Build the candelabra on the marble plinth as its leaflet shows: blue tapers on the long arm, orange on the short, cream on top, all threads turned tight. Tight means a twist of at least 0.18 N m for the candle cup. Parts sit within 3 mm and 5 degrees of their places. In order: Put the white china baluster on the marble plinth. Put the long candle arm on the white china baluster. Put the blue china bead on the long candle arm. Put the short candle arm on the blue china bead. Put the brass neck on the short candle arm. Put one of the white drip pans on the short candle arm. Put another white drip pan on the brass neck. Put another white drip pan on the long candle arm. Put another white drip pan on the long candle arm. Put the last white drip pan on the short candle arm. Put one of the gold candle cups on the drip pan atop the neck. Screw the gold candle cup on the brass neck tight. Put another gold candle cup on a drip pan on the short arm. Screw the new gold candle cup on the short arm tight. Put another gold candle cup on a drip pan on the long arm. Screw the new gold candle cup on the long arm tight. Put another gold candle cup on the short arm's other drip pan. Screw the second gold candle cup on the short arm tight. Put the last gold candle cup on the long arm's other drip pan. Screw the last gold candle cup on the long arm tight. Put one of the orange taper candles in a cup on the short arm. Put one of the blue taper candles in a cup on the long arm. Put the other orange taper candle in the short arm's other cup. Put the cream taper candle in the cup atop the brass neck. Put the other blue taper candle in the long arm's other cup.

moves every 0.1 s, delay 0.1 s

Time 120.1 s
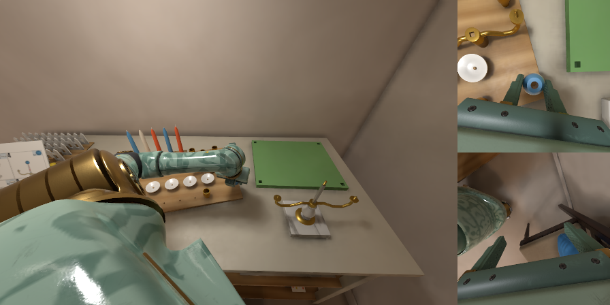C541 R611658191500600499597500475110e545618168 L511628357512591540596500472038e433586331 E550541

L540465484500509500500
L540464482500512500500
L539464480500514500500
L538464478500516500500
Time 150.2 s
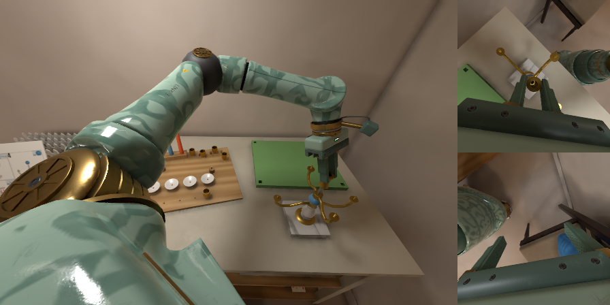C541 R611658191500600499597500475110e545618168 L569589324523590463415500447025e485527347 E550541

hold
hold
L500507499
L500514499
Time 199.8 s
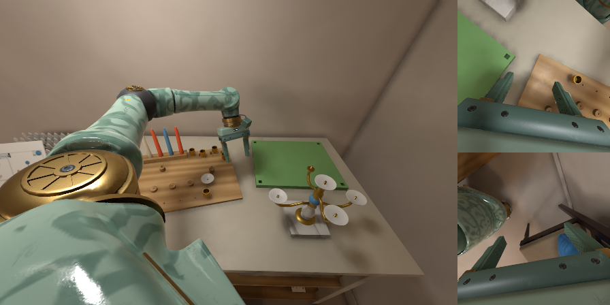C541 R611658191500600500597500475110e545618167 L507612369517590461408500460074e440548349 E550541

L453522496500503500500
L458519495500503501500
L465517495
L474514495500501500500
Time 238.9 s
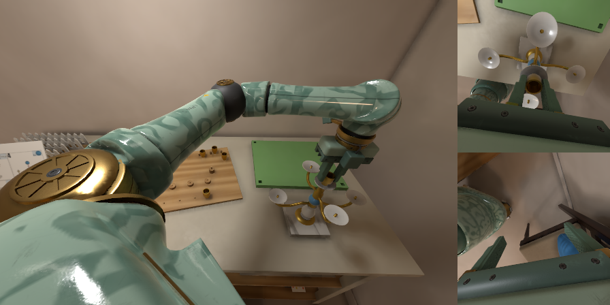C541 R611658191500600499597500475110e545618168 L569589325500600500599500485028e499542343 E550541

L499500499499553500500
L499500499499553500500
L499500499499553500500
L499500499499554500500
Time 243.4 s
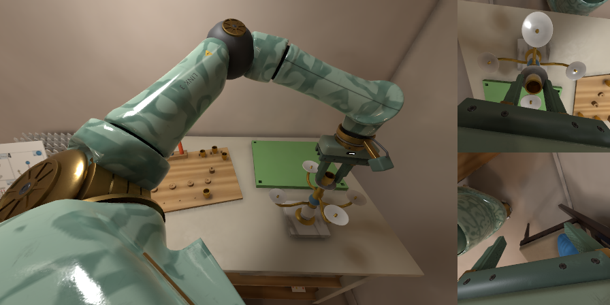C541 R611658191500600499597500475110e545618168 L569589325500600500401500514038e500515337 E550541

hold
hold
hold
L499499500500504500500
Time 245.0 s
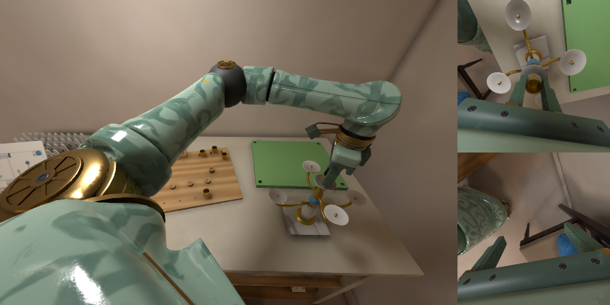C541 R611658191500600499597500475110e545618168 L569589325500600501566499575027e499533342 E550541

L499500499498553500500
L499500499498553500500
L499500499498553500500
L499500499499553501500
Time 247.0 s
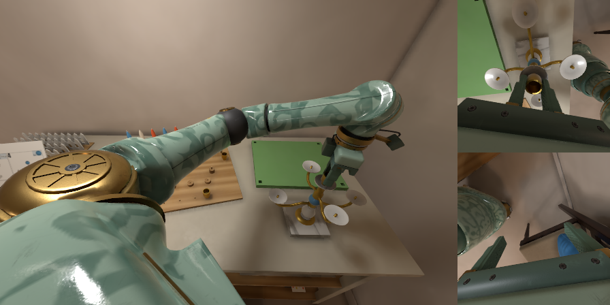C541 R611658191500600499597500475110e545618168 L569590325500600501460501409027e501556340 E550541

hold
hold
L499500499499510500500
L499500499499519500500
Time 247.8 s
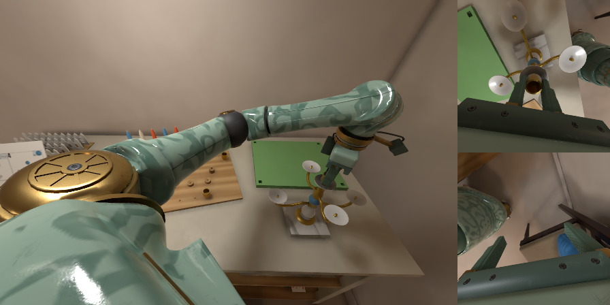C541 R611658191500600499597500475110e545618168 L569590325500600501443501418027e502558339 E550541

hold
hold
L499500499499500500519
hold
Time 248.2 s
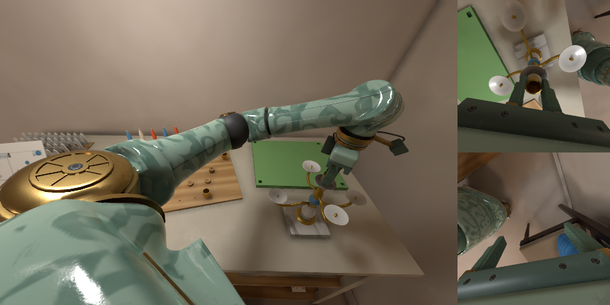C541 R611657191500600499597500475110e545618167 L569589325500600501443501418032e502559339 E550541

hold
hold
L500500500500497500500
L500500500500477501500
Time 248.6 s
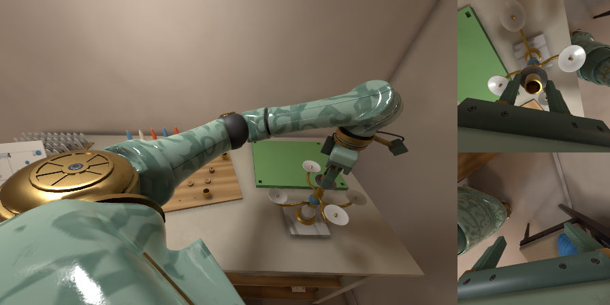C541 R611657191500600499597500475110e545618167 L569590325500600500444500417046e502559339 E550541

L500499500500456501500
L500499500500447500500
L499499500501445500500
L499499500501445500500
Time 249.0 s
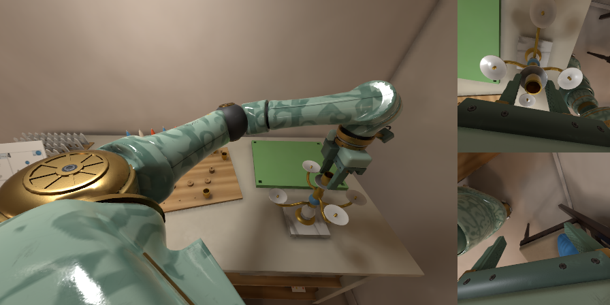C541 R611657191500600499597500475110e545618167 L569590325500600500514500401046e501552341 E550541

L500499500500445500500
L500499500500445500500e498487502
L500499500500445500500
L499499499501445500500
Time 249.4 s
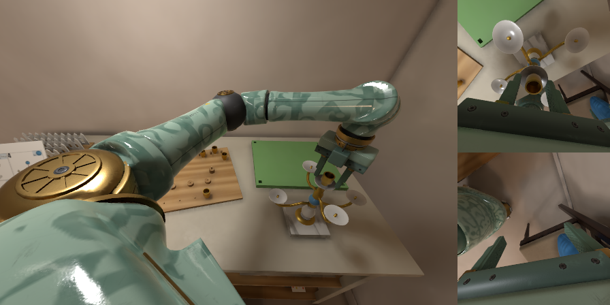C541 R611658191500600500597500475110e545618168 L569590325500600500583500444046e499546342 E550541

L499499500501445501500
L500499500500445501500
L500500500500445500500
L499500500501445500500
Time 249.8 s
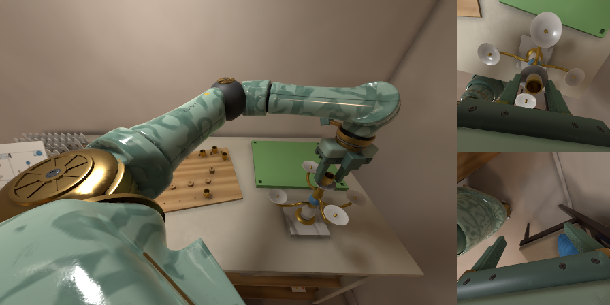C541 R611658191500600499597500475110e545618168 L569590325500600500597500523046e499539343 E550541

L499498500500449500500
L497493503500468500500
L492491507500488500500
L482498515
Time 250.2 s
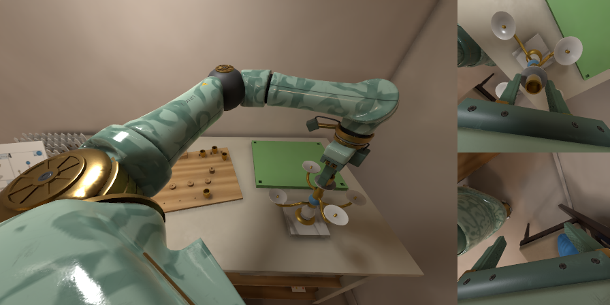C541 R611658191500600500597500475110e544618168 L567588327500600500574500567046e497533344 E550541

L473507524500499501500
L467513530500495501500
L464514533500492500500
L462515533500490500500
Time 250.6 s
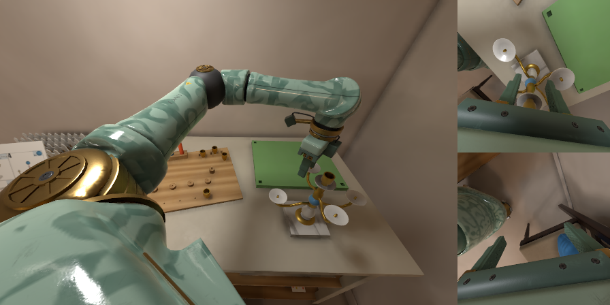C541 R611658191500600500597500475110e545618168 L554593339500600500569500572046e483536349 E550541

L461515533500489500500
L462515533500488500500
L462515532500488501500
L462515532500487501500
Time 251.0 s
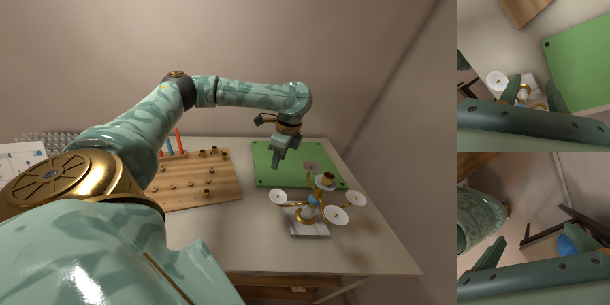C541 R611658191500600500597500475110e545618168 L538599353500600500555500583046e465540352 E550541

L462515532500486500500
L461515532500486500500
L461514532500485501500
L461514532501484501500
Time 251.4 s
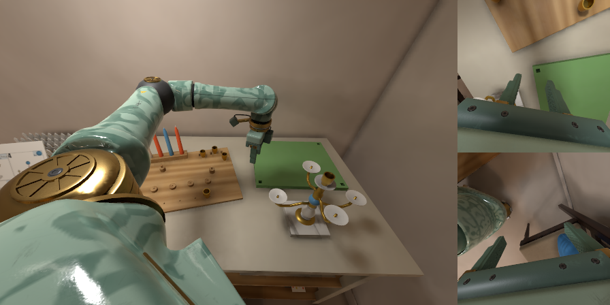C541 R611658191500600500597500475110e545618168 L521606367500600499536501593046e451543352 E550541

L461514532501484500500
L461514532500485500500
L461514532500485500500
L461513531501485500500
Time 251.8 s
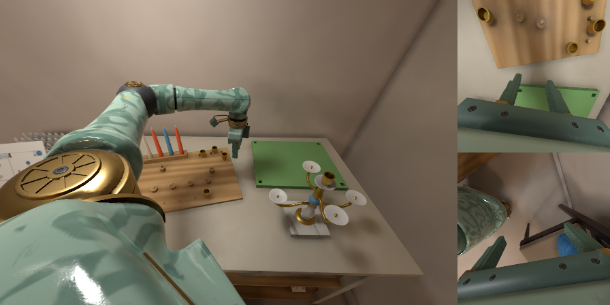C541 R611658191500600500597500475110e545618168 L506612379500600499516501599046e442545350 E550541

L460513531501486501500
L460513531500487501500
L461513531500488500500
L462513530501489500500
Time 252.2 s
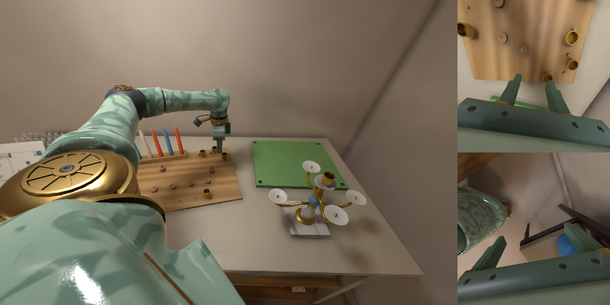C541 R611658191500600500597500475110e545618168 L486619395500600499493501600046e435547347 E550541

L463512528501490500500
L467510524501491500500
L473509520501493500500
L480509516501495500500
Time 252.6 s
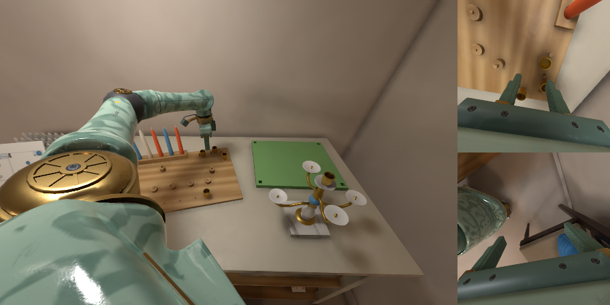C541 R611658191500600500597500475110e545618168 L472624405500600499480501598046e434548347 E550541

L486508511501497500500
L493504505
hold
hold
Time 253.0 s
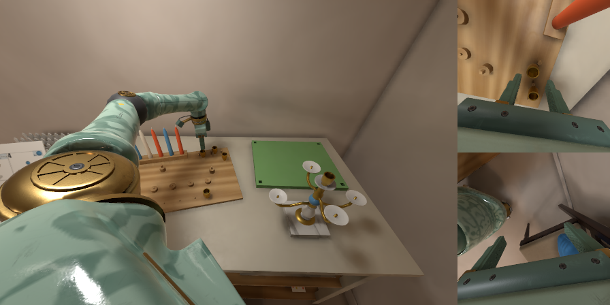C541 R611658191500600499597500475110e545618168 L468626408500600500477500597046e435550347 E550541

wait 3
L501499500
hold
hold
L500500500
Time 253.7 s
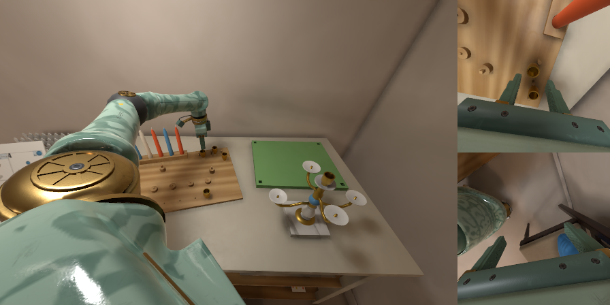C541 R611658191500600499597500475110e545618168 L468626408500600500477500597046e435550347 E550541

hold
L499504499500499501500
L499512498e504501502
L499519498
L498523499
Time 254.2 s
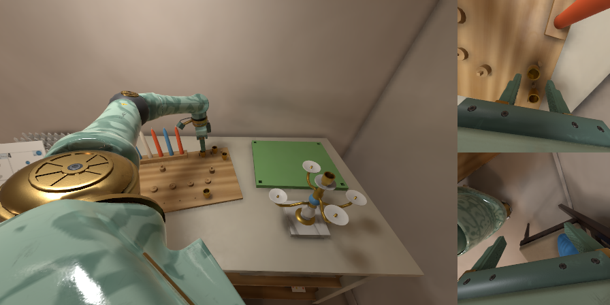C541 R611658191500600499597500475110e545618168 L468629408499600500476500597046e436550348 E550541

L498522499
L499518499500499500500
L500512499
hold
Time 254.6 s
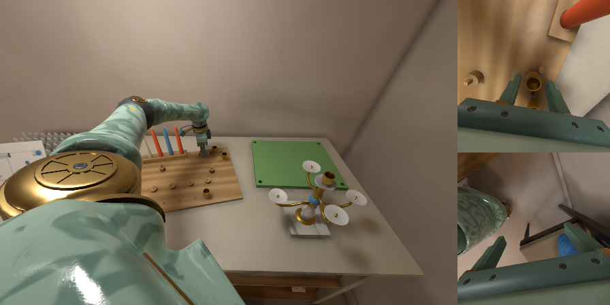C541 R611657191500600499597500475110e545618167 L468638407499600500475500597046e440554348 E550541

hold
L499499500
hold
hold
L500500500500500500471
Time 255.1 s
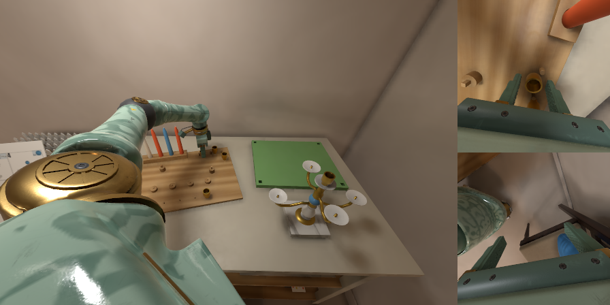C541 R611657191500600499597500475110e545618167 L468639407499600500475500597046e439554348 E550541

hold
hold
hold
L500498499
L501490497
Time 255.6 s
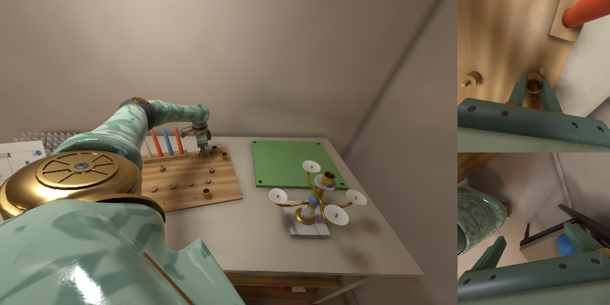C541 R611657191500600499597500475110e545618167 L468639407499600500475500597028e439554348 E550541

L503482494500498500500
L510480482500494499500
L517481471500491500500
L523481464499488500500
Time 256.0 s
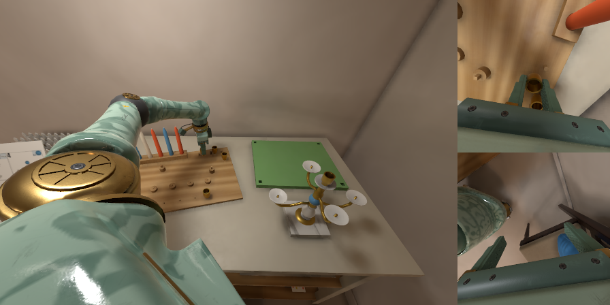C541 R611657191500600499597500475110e545618167 L471632402500600501470499595028e432549346 E550541

L528480462499486500500
L532479463499484500500
L534479464499483500500
L535480466499483500500
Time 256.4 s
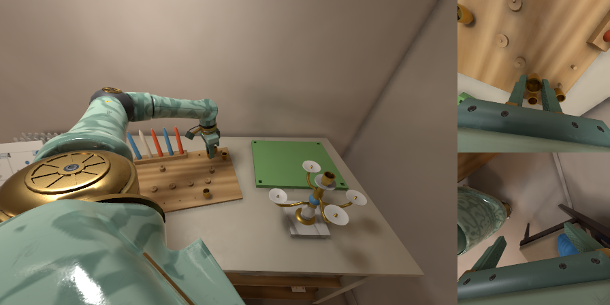C541 R611657191500600499597500475110e545618168 L481624389499600501453499588028e428546345 E550541

L536480469499483500500e511494505
L536481472499482500500e516492507
L535481475499482500500e518495507
L535482477499482500500e519496507
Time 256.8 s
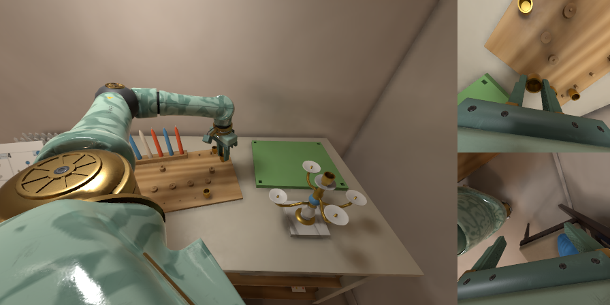C541 R611658191500600499597500475110e545618168 L499615374500600500429500570028e434544347 E550541

L535483478500482500500
L536482481500482500500
L537482482500482500500
L538482483500482500500
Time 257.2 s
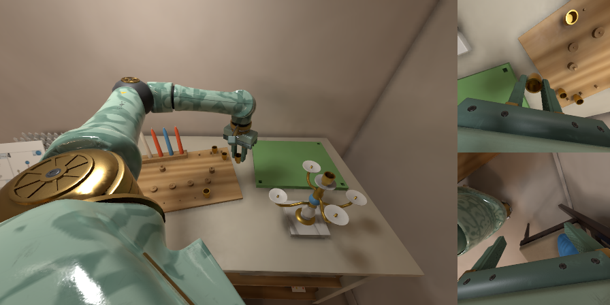C541 R611657191500600499597500475110e545618168 L514607365500600500412500548028e446541351 E550541

L539481484500482499500
L542481486500482499500
L544481487500482500500
L546480488500483500500
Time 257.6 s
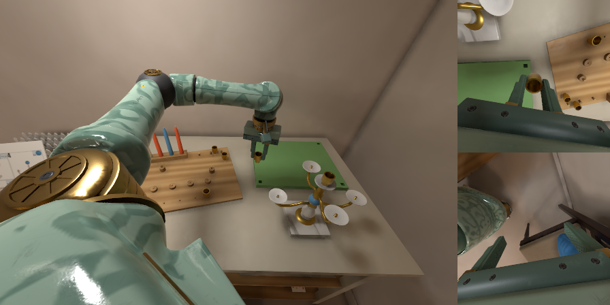C541 R611657191500600499597500475110e545618168 L532599359500600499403500523028e463537352 E550541

L547480490501484500500
L547482493501485499500
L545484495501486499500
L540486497500489499500
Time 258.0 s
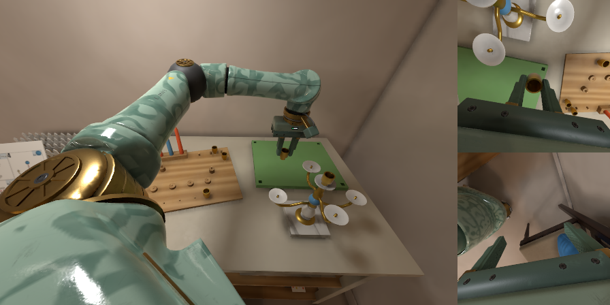C541 R611658191500600499597500475110e545618168 L552591355500600500400500499028e483531349 E550541

L534489498500491499500
L526495498501494499500
L518499498501497500500
L509500499
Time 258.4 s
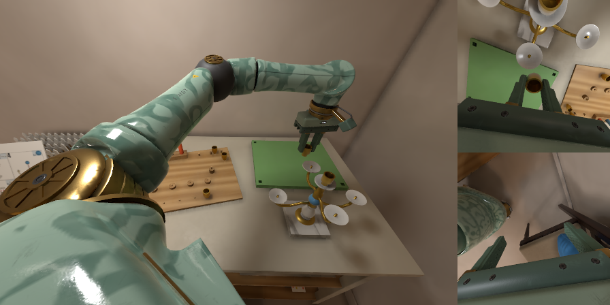C541 R611658191500600499597500475110e545618168 L566588354500600500401500487028e495530344 E550541

hold
L500500500500500499500
L499500500
hold
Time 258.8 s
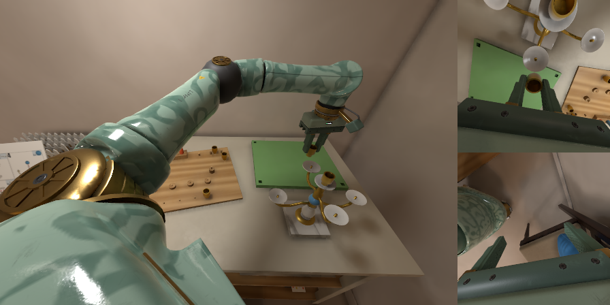C541 R611658191500600499597500475110e545618168 L567588354500600500401500486028e496530344 E550541

L500499499
L502500492
L503502485
L503504484
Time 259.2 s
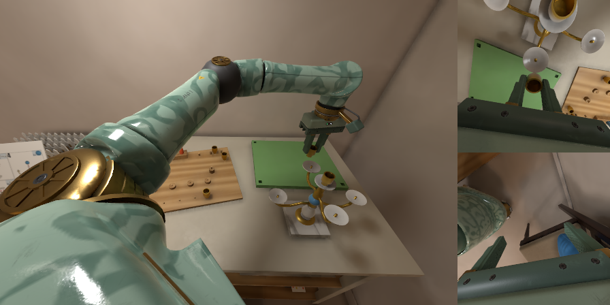C541 R611657191500600499597500475110e545618167 L568588352500600500401500486028e496530343 E550541

L502505487
L501506491
L500506495
L500504498
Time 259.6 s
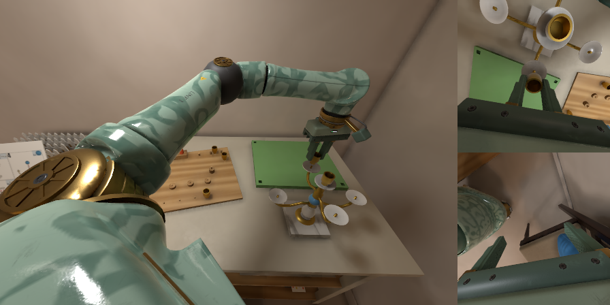C541 R611658191500600499597500475110e545618168 L569591347500600500401500486028e497531343 E550541

hold
hold
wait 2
L499499500500500501500
hold
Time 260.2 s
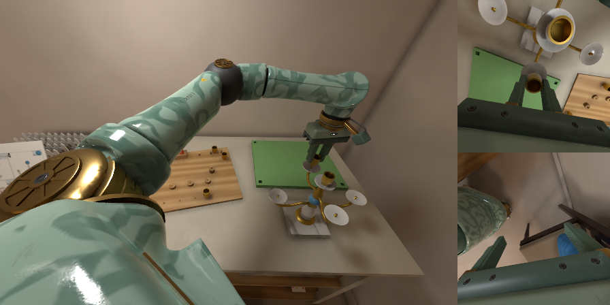C541 R611658191500600499597500475110e545618168 L569591347500600500401500486028e497531343 E550541

hold
L500501499
L500503499
L500506499
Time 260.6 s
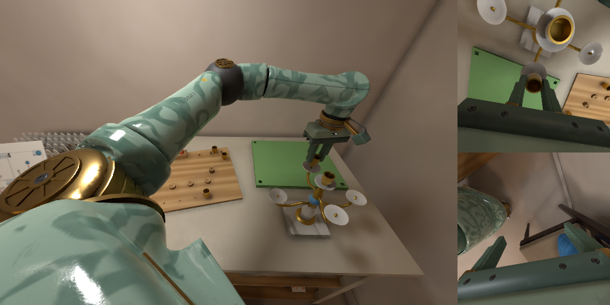C541 R611658191500600499597500475110e545618168 L569592346500600500401500486028e497531343 E550541

L500507500
L500506500
L500505500
hold
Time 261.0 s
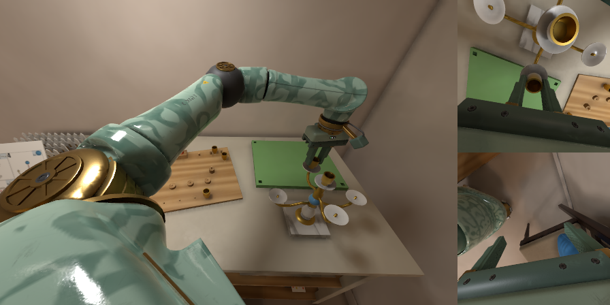C541 R611658191500600499597500475110e545618168 L569595347500600500401500486028e497533343 E550541

L500502499
hold
hold
L500502499500523500500
L500502499500547500500
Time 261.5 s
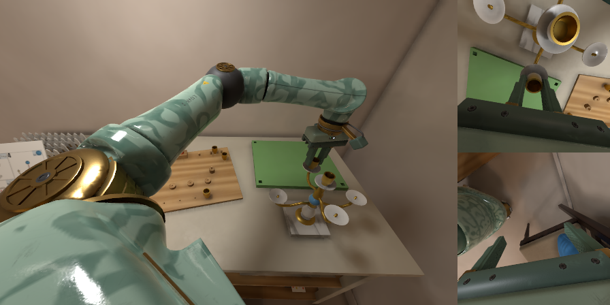C541 R611658191500600499597500475110e545618168 L569595347500600500401500486028e497533343 E550541

L500502499499555500500
L500502499499556500500
L499502499499556500500
L499502499499556500500
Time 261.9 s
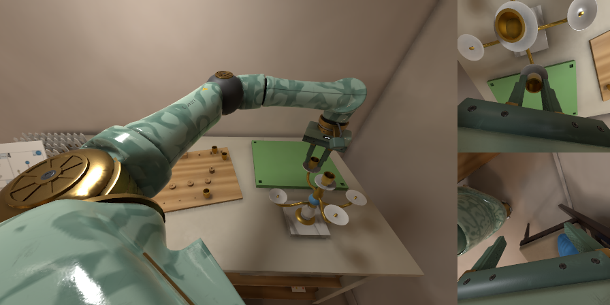C541 R611658191500600500597500475110e545618168 L569595347500600500418500558028e497538344 E550541

L499502499499556500500
L499502499499556500500
L499502499499556500500
L499502499499556500500
